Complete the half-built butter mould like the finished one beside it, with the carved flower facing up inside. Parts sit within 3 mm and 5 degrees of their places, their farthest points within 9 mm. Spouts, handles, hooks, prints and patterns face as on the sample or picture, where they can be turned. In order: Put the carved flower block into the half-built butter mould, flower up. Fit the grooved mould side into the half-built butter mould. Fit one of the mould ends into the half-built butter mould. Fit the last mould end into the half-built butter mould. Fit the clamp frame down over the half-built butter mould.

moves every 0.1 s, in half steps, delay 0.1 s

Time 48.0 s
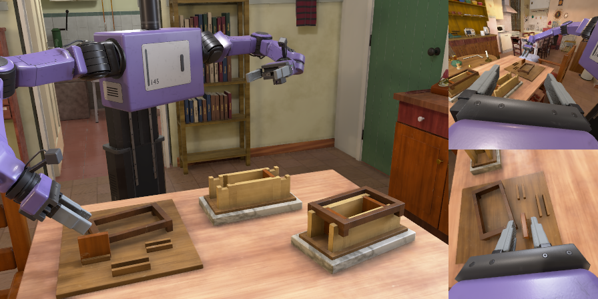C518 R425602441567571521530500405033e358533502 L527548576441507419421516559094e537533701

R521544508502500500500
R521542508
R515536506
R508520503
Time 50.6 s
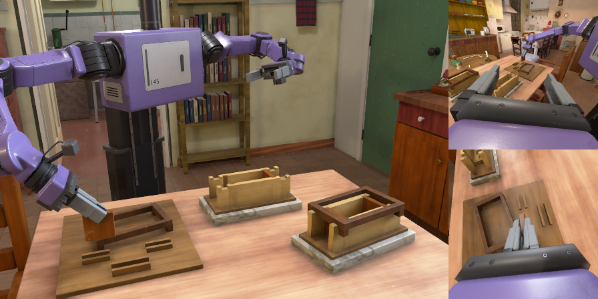C518 R433598446569571516521501402010e355533505 L527548576441507420421516559094e537533701

R581474557498548498500e458516537
R584478559500550498500e471506528
R582480559502550498500
R582480561502548498500
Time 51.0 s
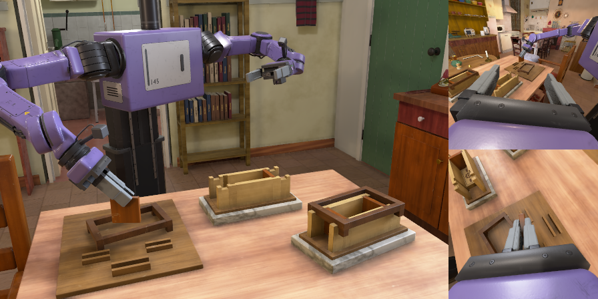C518 R448594456570572494491500400010e347536512 L527548576441507420421516559094e537532701

R580480561500548498500
R580480561500548498500
R580482561500550498500
R580482559500550498500
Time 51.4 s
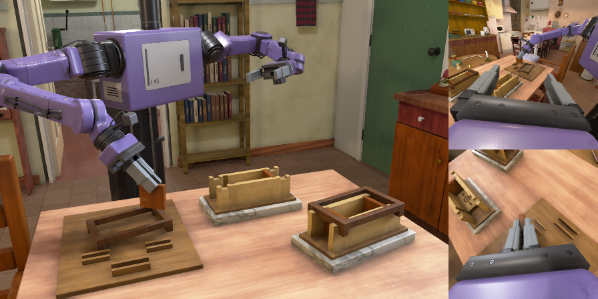C518 R461591466565572475465499406010e349535510 L527548576441507419421516559094e537532700

R580482559500550498500
R577480557500550498500
R577480557500552498500
R575480557500552498500e625468435
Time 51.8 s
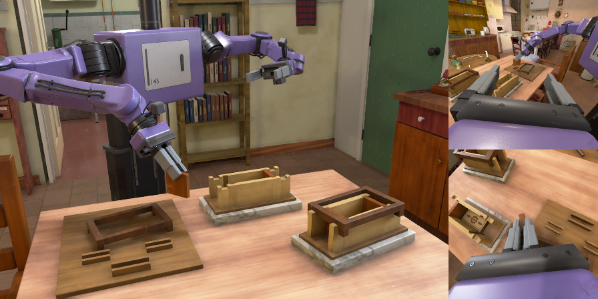C518 R472589475557572460443500418010e357532503 L527548576441507419421516559094e537532701

R576480559500550498500
R576482559500550498500
R576482561500550500500
R574484562500548500500
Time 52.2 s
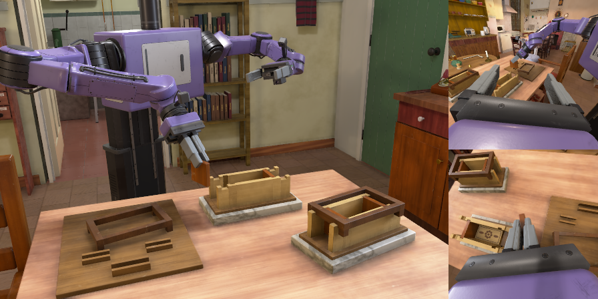C518 R486585486542571444420500440010e386524491 L527548576441507419421516559094e537533701

R570490560500546500500
R563500557500542500500
R550514546500534500500
R534526534500524500500
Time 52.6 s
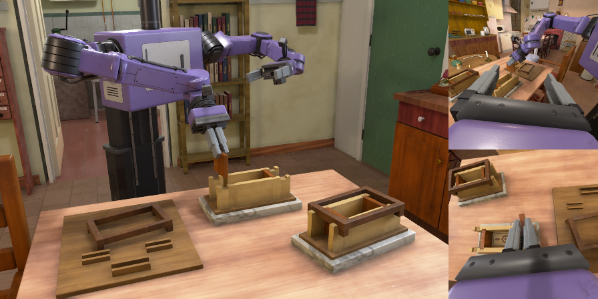C518 R497585495527571435408500462010e412520492 L527548576441507419421516559094e537533701

R518528520500514500500
R507522509
R502512502
hold
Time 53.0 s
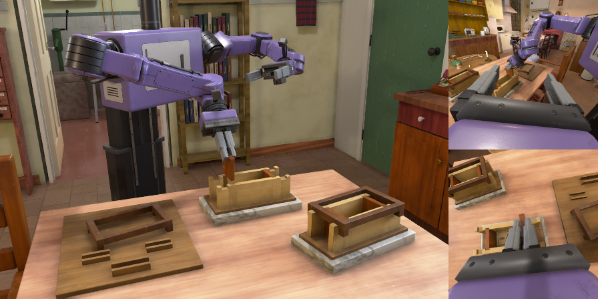C518 R500589498523571434405500467010e419521494 L527548576441507419421516559094e537533701

hold
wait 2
R498504500
R498506502498500500500
R498510502
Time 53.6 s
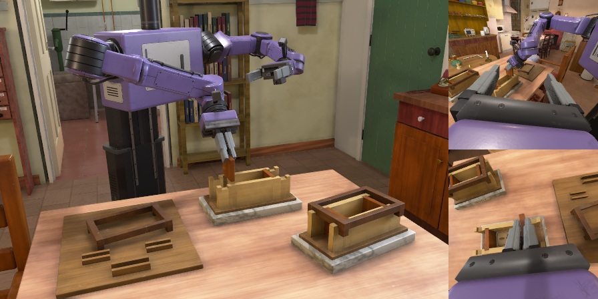C518 R500589498523571434405500467010e419522494 L527548576441507419421516559094e537533701

R500512502
R500514500
R500514500
R500514500
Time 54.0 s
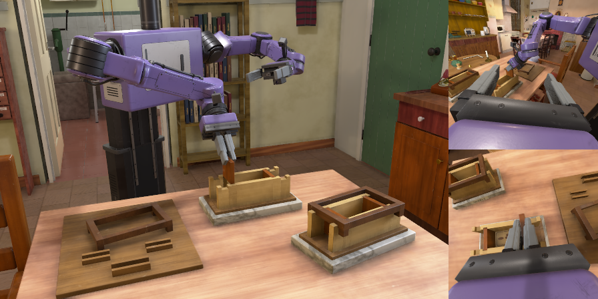C518 R500591498523571433405499467010e420522494 L527548576441507419421516559094e537533701

R500514500
R500514500
R500514500
R498514500
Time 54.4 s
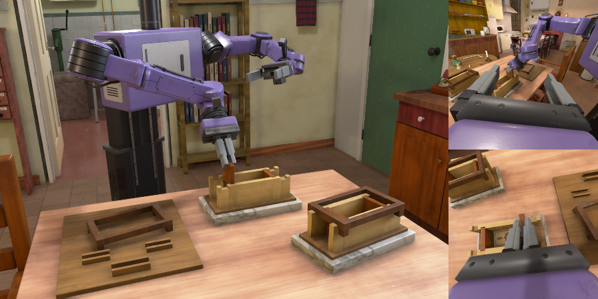C518 R500594498523571433405499467010e421524494 L527548576441507419421516559094e537533701

R498514500
R498514500
R500514500
R500514500
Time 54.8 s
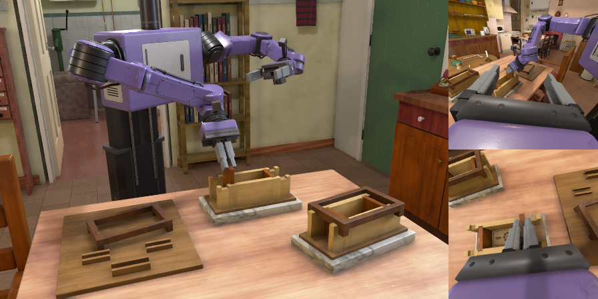C518 R500596498523571433406500467010e421525494 L527548576441507419421516559094e537533701

R500514500
R500514500
R500514500
R500514500
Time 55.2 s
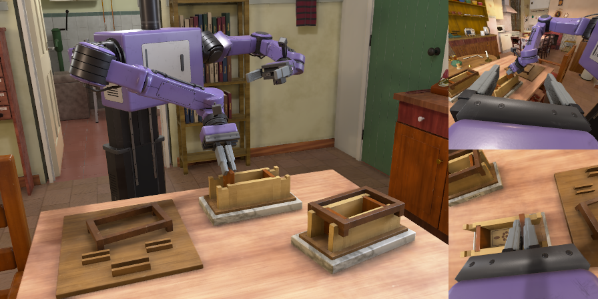C518 R500598498523571433405499467010e422526494 L527548576441507419421516559094e537533701

R500514500
R500514500
R500514500
R498514500
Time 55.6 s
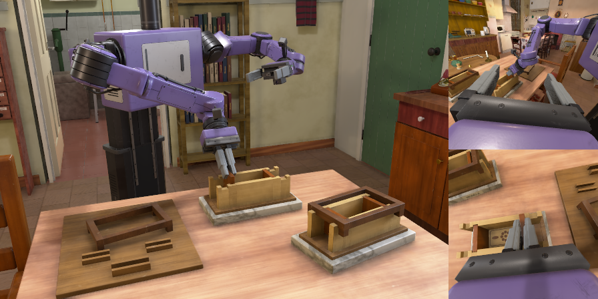C518 R500600498523571433405500467010e422527494 L527548576441507419421516559094e537533701

R498514500
R498514500
R500514500
R500514500
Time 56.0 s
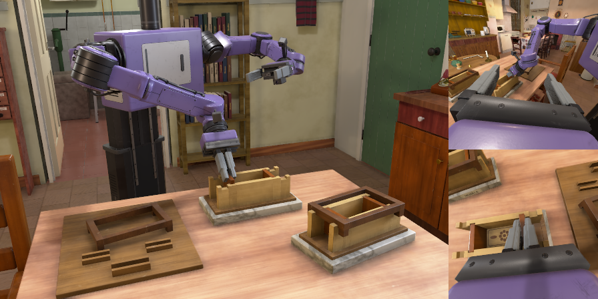C518 R500603498523571433406500467010e422529494 L527548576441507419421516559094e537533701

R500514500
R500512500
R500510500
hold
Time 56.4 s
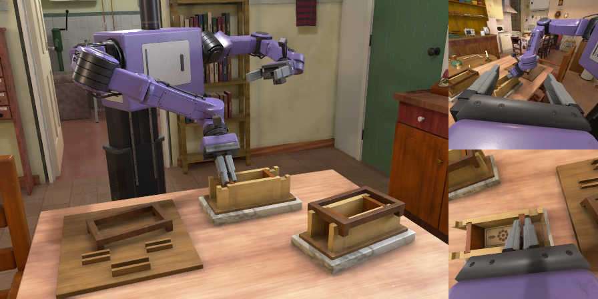C518 R500605498523571433405500467010e423530495 L527548576441507419421516559094e537533701

hold
hold
R500500500
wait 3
R500500500500500500520
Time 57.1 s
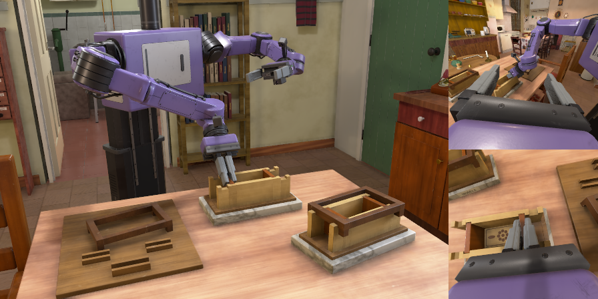C518 R500605498523571433405499467010e423530495 L527548576441507419421516559094e537533701

hold
hold
hold
hold
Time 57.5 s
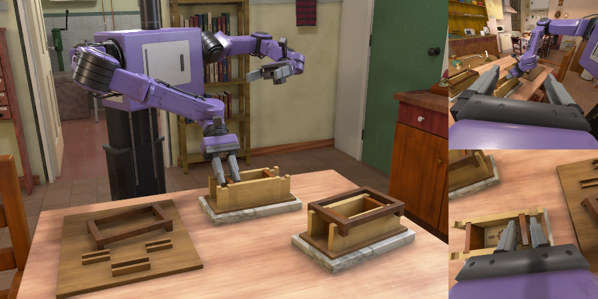C518 R500605498523571433405499467030e423530495 L527548576441507419421516559094e537533701

R498492502
R497482504
R497462506
R497446506
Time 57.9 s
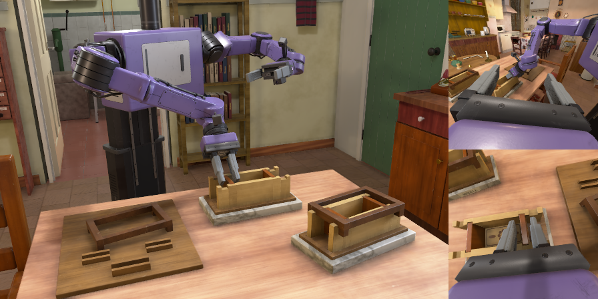C518 R499603498523571433405499467030e423529494 L527548576441507419421516559094e537533701

R490444501500494500500
R479458494500484500500
R462476486502474500500
R449488482502464500500
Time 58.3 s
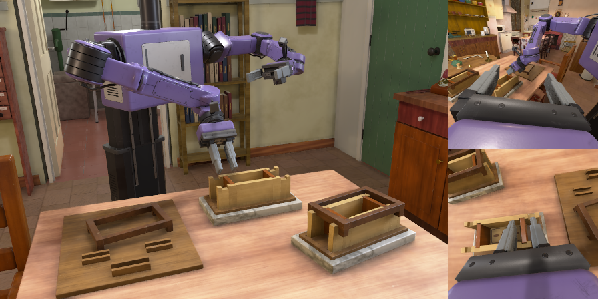C518 R497595498528571435408500461030e416524493 L527548576441507419421516559094e537533701

R439496479502458500500
R437500479500454500500
R435504480500452500500
R435506482502452502500
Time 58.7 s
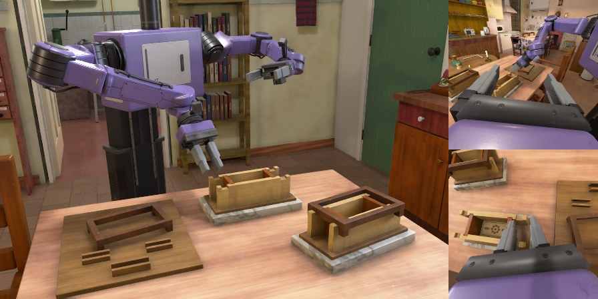C518 R488595495541571443419500442030e399525490 L527548576441507419421516559094e537533701

R433506482502452502500
R433506482502452502500
R432508484500450502500
R434506484500450500500
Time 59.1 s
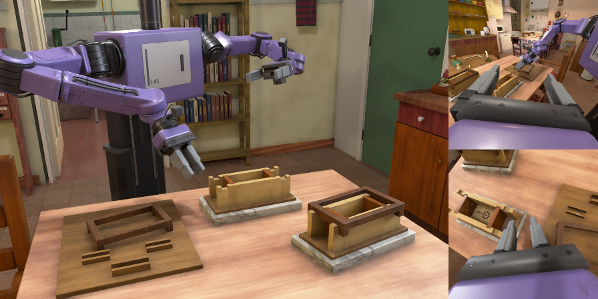C518 R477596491554572457438500422030e373529495 L527548576441507419421516559094e537533701

R433506482500452500500
R433506482502452500503
R431506482502452500500
R431506482500452500500
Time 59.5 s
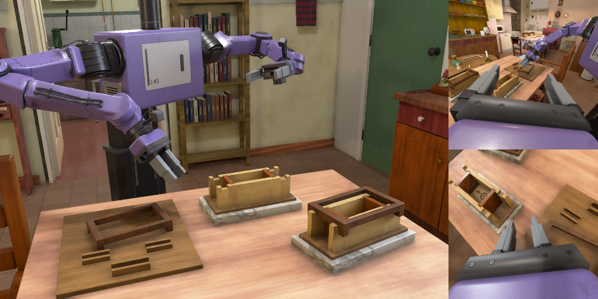C518 R466597489563573474462500408033e352534507 L527548576441507419421516559094e537533701

R429504482500452500500
R429504482500450502500
R429504482500450502500
R430506484500450500500
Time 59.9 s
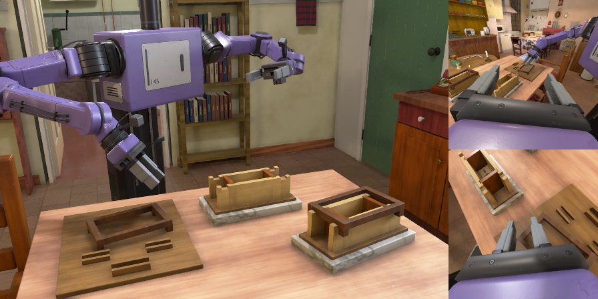C518 R452598485567574494492500400033e340538520 L527548576441507419421516559094e537533701

R430506484500450500500
R430504484500450500500
R430506484500450500500
R430510486500450500500
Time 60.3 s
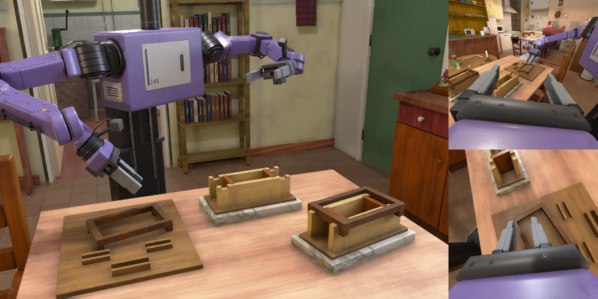C518 R441599482566574513519500402033e338539523 L527548576441507419421516559094e537533701

R436514487500452500500
R444518491498456500500
R463526494498466502500
R480532502500476502500
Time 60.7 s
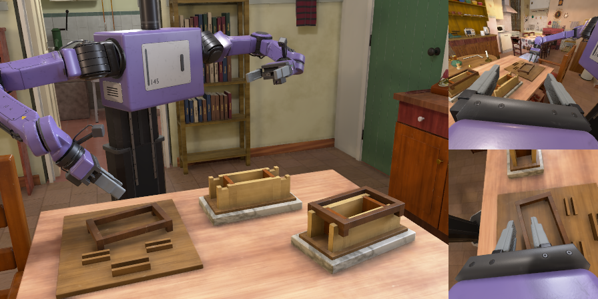C518 R431602480561574529543499410033e339539521 L527548576441507419421516559094e537533701

R497530504500486502500
R503524506
hold
R502506502
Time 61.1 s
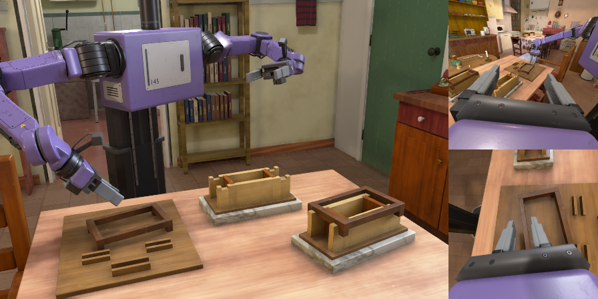C518 R431606481559574533549500413033e341538519 L527548576441507419421516559094e537533701

hold
hold
R504508503
R509518505
R515532510
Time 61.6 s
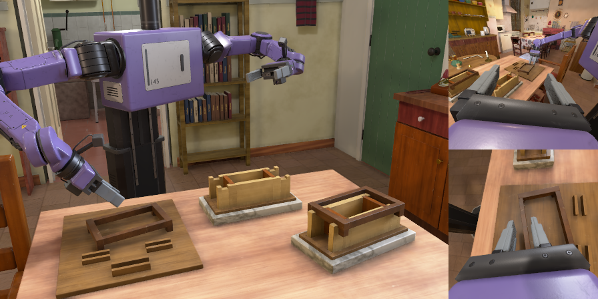C518 R431607481559574532548500413033e342538518 L527548576441507419421516559094e537533701

R517542510
R517542510
R513534507
R507520505
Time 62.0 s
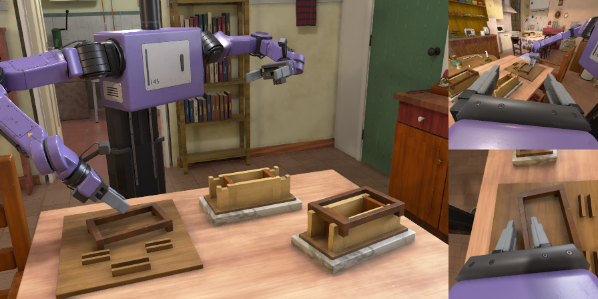C518 R434613483558574533549500413033e344538515 L527548576441507419421516559094e537533701

hold
hold
R500500500500498500467
hold
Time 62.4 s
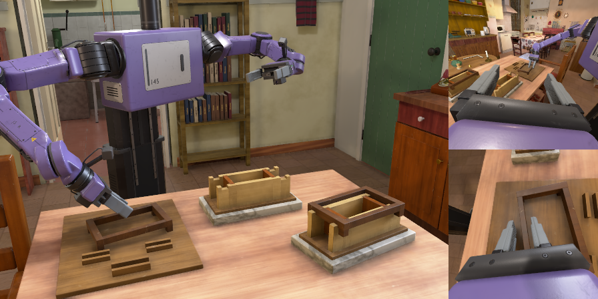C518 R434615484559574532549500413033e344538514 L527548576441507419421516559094e537533701

hold
hold
R500498500
R500486500
R500472500
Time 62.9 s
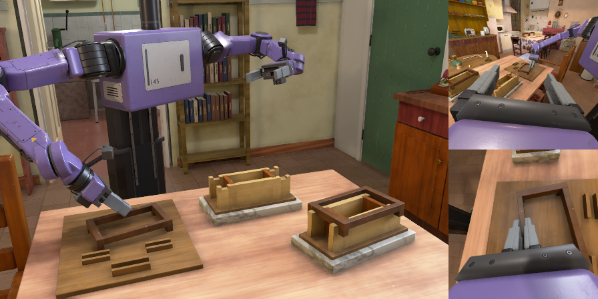C518 R434615483558574533549500413011e345538514 L527548576441507419421516559094e537533701

R500460500
R500460500
R500470502
R500482500
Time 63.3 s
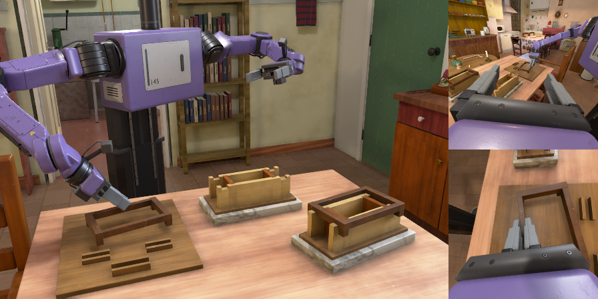C518 R434610483558574533549500413011e343538516 L527548576441507419421516559094e537533701

Re498492500
hold
hold
hold
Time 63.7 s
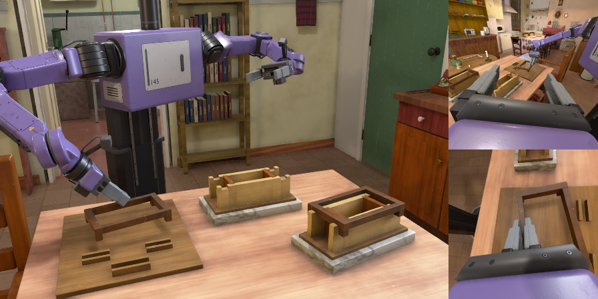C518 R434608483558574533549500413011e343537516 L527548576441507419421516559094e537533701

hold
R500486500
R502472500
R511446505498502500500
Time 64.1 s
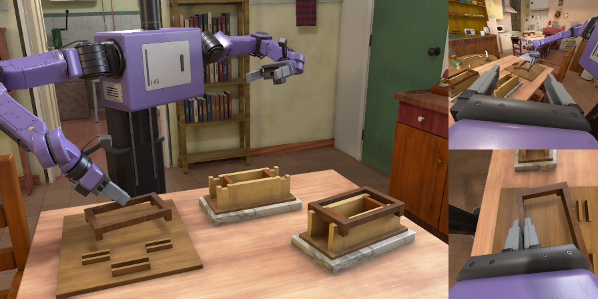C518 R434607483558574533549500413011e342537517 L527548576441507419421516559094e537533701

R525428511
R553422524500504500500
R581430537500506498500
R606448548500508498500
